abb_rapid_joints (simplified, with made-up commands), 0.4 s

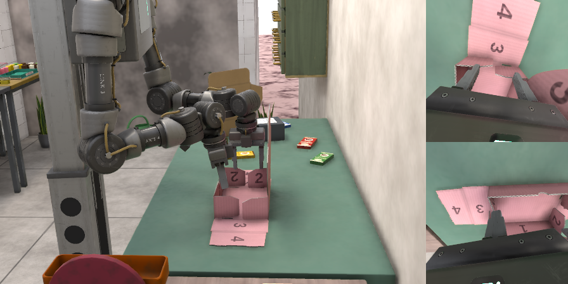R joints -9 9 -28 114 -12 -94 37, 337 -138 104, 18 1 -98, -6 100 0, 0. L joints 9 -3 -28 88 -12 -98 -57, 420 69 82, 2 4 -100, 99 -14 2, 73. Torso joints 923. Base. Camera 319 -1483 654, -1 95 -30, 100 -1 -4
T_ROB_R: MoveAbsJ [-8.6,8.8,-27.7,114.3,-11.5,-93.5,37.1], v10, fine, tool0;
T_ROB_R: g_MoveTo 0.0;
T_ROB_L: MoveAbsJ [8.5,-3.3,-28.5,88.4,-12.2,-97.7,-57.4], v10, fine, tool0;
T_ROB_L: g_MoveTo 72.9;
Set_torso [923.4];
Set_base [0.0,0.0,0.0];

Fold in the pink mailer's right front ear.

T_ROB_R: MoveAbsJ [-12.1,5.5,-9.5,113.3,-8.3,-92.2,24.2], v300, fine, tool0;
T_ROB_R: g_MoveTo 0.9;
T_ROB_L: MoveAbsJ [8.6,-3.3,-28.3,86.4,-12.1,-96.7,-57.3], v20, fine, tool0;
T_ROB_L: g_MoveTo 73.7;
Set_base [-0.1,0.0,0.0];
